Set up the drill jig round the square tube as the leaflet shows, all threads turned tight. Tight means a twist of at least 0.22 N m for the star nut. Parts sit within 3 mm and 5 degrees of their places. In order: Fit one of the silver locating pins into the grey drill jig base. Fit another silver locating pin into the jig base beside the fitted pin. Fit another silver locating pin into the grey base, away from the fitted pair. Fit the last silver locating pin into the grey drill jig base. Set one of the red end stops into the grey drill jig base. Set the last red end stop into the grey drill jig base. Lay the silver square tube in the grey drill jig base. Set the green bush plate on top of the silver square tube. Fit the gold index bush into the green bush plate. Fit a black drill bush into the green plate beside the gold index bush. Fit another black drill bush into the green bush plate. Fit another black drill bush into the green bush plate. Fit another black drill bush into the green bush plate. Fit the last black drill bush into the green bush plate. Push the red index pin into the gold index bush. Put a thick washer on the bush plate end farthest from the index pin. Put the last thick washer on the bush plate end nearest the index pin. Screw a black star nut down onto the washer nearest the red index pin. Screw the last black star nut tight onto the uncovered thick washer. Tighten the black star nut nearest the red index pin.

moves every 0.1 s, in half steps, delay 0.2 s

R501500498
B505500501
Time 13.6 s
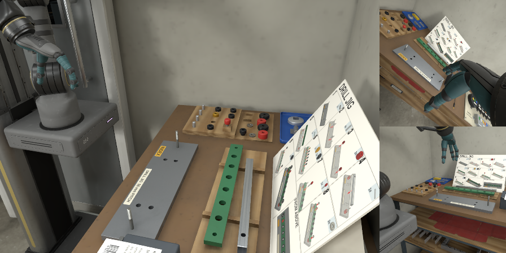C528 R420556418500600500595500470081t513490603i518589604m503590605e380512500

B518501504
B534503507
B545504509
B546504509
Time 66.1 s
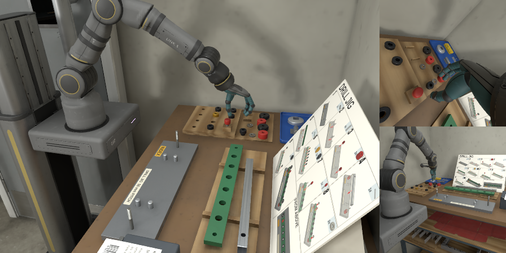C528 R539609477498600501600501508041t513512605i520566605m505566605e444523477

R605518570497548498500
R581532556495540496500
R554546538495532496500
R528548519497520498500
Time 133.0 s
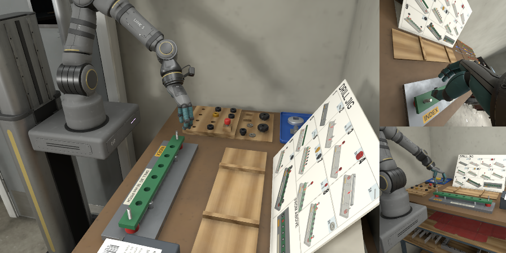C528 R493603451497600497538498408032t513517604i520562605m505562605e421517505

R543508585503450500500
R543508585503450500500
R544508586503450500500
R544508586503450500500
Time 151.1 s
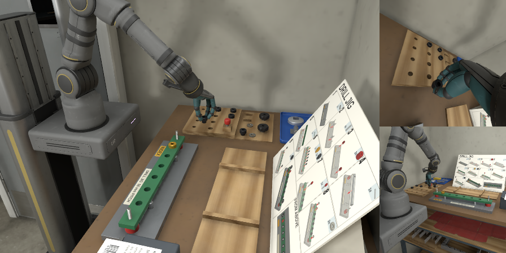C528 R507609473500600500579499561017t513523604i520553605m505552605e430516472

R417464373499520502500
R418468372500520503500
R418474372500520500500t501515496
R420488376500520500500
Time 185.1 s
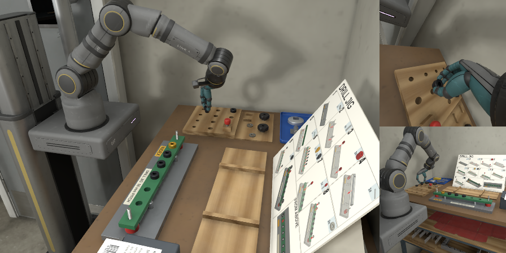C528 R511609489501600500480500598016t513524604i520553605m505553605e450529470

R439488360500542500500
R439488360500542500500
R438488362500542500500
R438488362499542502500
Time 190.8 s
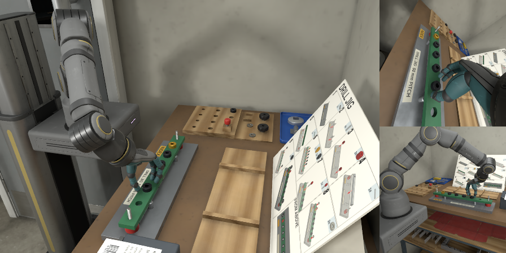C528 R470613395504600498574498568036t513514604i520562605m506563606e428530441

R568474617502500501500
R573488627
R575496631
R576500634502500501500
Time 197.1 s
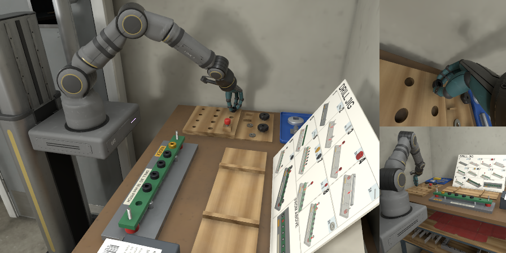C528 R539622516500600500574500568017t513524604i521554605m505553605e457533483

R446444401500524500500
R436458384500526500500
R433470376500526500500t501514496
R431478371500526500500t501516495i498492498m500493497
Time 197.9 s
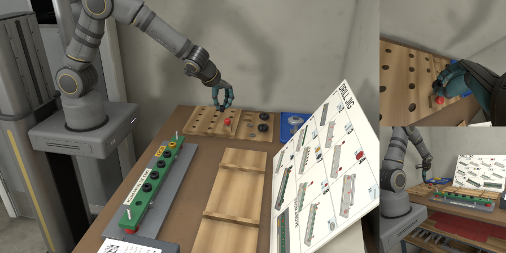C528 R524608488501600500587499549017t513524605i520554605m505553605e437518476

R429486370499526502500
R429486370500526500500
R429486370500528500500
R429486370500528500500
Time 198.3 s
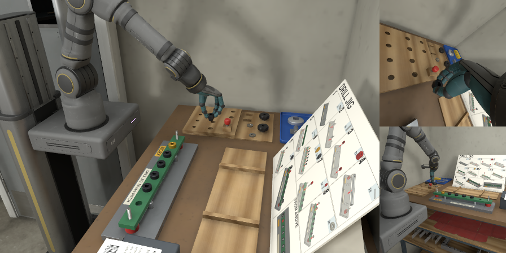C528 R513606467500600500594500535016t513524605i520554605m506553605e427514474

R429486370500528503500
R429486370500528503500
R429486370499528502500
R429486370500528500500
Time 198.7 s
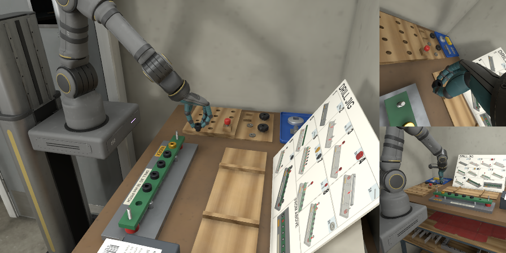C528 R502604447501600500598499521016t513524605i520553605m506553605e421513473

R429484370500526500500
R430486369500526500500
R430486369499526502500
R430486369499528502500
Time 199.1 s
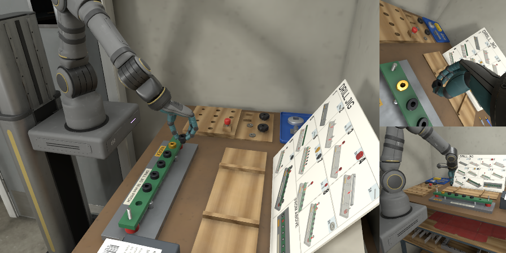C528 R491601427500600500600500506016t513524605i520553605m506553605e419513470

R429486370499528502500
R429490370500528500500
R431498371500528500500
R436514381500526500500e519526446
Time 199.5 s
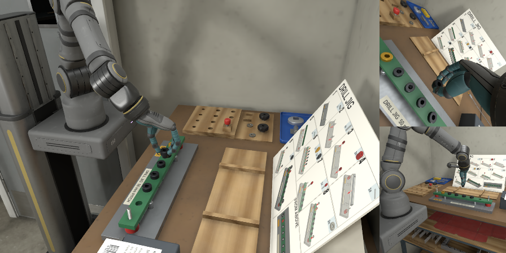C528 R480599406500600500600500491016t513524605i520553605m506553605e420514465

R444532397499526502500
R460552431499520502500
R477562461497516500500
R492558484
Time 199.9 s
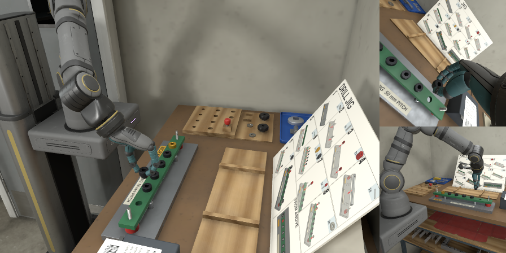C528 R469601387500600501597500477016t513524605i520553605m506553605e422518456

R498544496
R501528498500502500500
hold
hold
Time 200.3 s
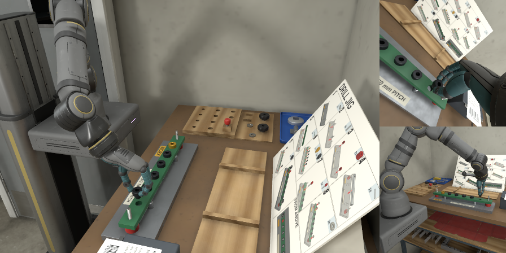C528 R467609382500600500596500471016t513524605i520553605m506553605e424521451

hold
hold
hold
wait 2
R502500501
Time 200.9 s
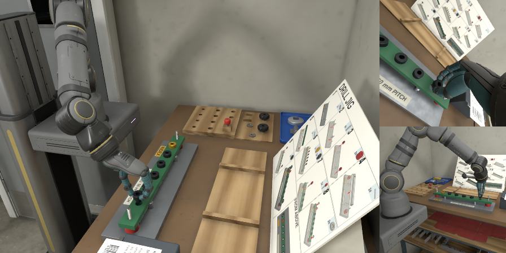C528 R467611383500600500595500470016t513524605i520553605m506553605e425522451

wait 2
R500502500498500499500
R500506500
R500514500
R500520500498500499500
R500522500
R500520500
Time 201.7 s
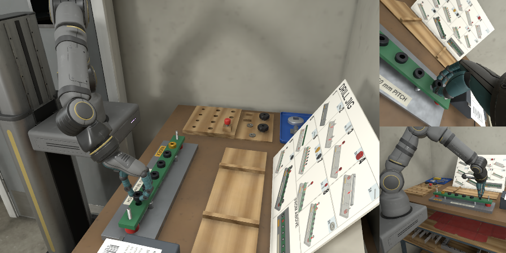C528 R467612383501600499595499470016t513524605i520553605m506553605e425522450

R500516500
hold
hold
hold
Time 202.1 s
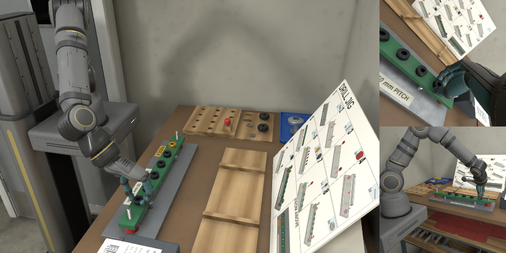C528 R467615383501600499595499470016t513524605i520553605m506553605e425523449

hold
Rt501509498i499496499m500496499
Rt501500500i500499500m500499500
Rt500499500i500501500m500501500
Rt500499500i500502500m500502500
Rt500498500i500502500m500502500
Rt500498500i500503500m500503500
Rt500494500i500506500m500507500
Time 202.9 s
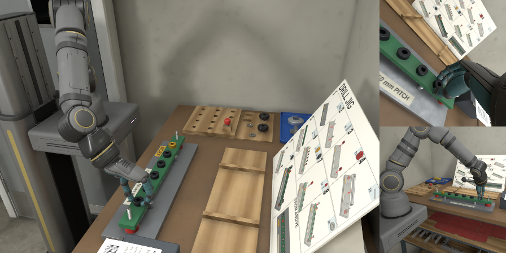C528 R467616383501600499595499470021t513522605i520555605m506555606e425523449

Rt500495500
Rt500497500
hold
hold
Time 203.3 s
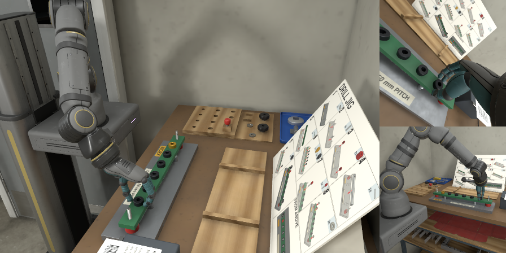C528 R467616383501600499595499470032t513517605i520561606m506561606e425523449

hold
R502490501
R502472501500498500500
R510454516500492500500
R526440538500480500500
R545440569500470500500
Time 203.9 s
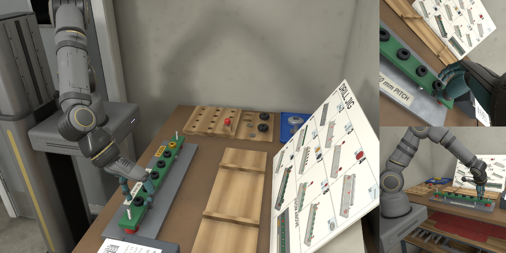C528 R467615383501600499596499470033t513517605i520562606m506562606e425522449

R562450595502462501500
R572466613502460501500
R579480623502458501500
R580488627500456500500
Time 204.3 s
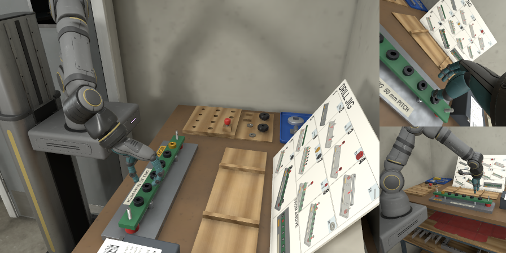C528 R472606391501600499599499483033t513517605i520562606m506562606e423518456

R582494628500456500500
R582496628500456500500
R582498628502456501500
R582496628502456501500
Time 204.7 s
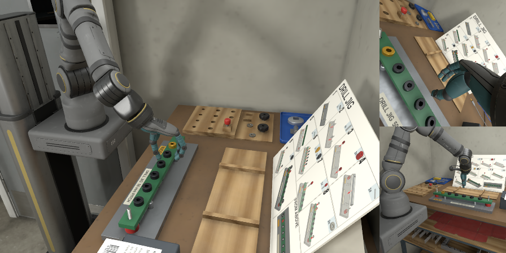C528 R485603411501600499600499506033t513517605i520562606m506562606e423516463

R580496627502456501500
R580496627500456500500
R580498627500456500500
R582496628500456500500
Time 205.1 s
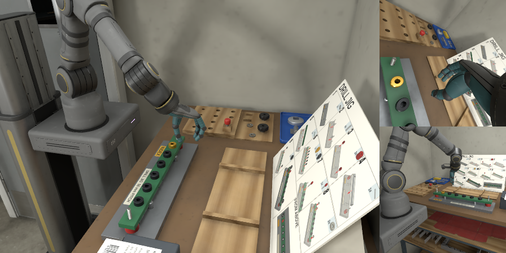C528 R497603431500600500596500530033t513517605i520562606m506562606e425515466

R582496628501456498500
R582498628503456500500
R582500628503456500500
R579502626500458500500
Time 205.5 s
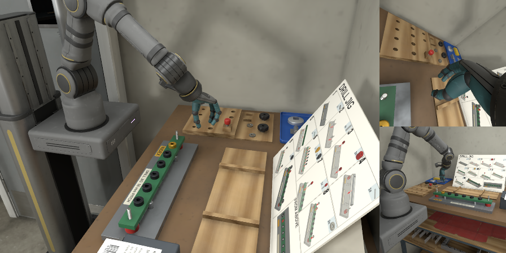C528 R510602451500600499586500551033t513517605i520562606m506562606e430516468

R575508621500460500500
R565520602500464500500
R547538573500470500500
R528546542501480498500
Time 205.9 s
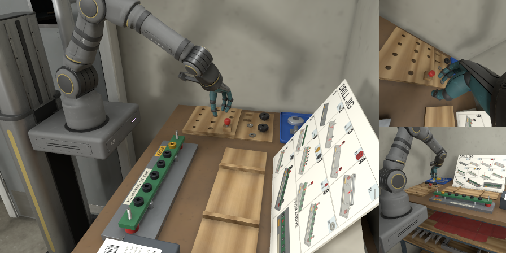C528 R523603470500600500572500570033t513517605i520562606m506562606e439520469

R512544520501488498500
R505532509
hold
R500508500
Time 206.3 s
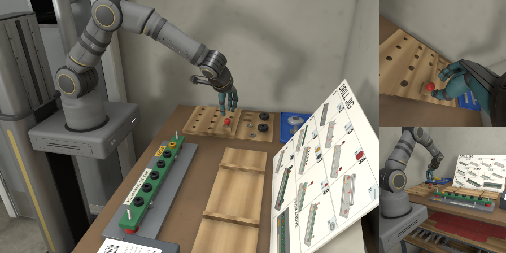C528 R529609480500600500562500579033t513517605i520562606m506562606e447526469

hold
hold
hold
hold
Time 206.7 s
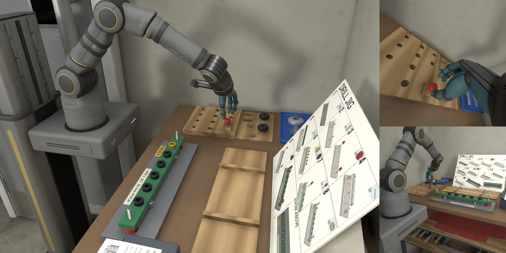C528 R529611480500600500561500580033t513517605i520562606m506562606e448527468

hold
R500498497
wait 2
R500510497e505502507
R501520498
R500528500
R501530498
R501526498
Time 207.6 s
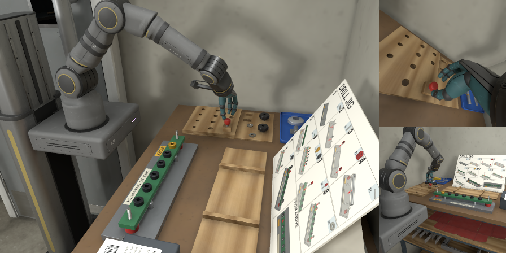C528 R529612480500600500561500580033t513517605i520562606m506562606e448527469

R500520500
R500512500
hold
hold
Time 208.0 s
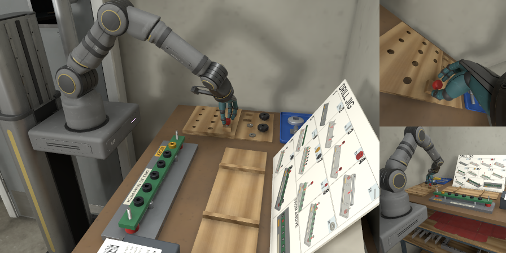C528 R529617480500600500561500580033t513517605i520562606m506562606e450529468

hold
hold
Rt500507500i500494500m500494500
hold
Rt500507500i500494500m500494500
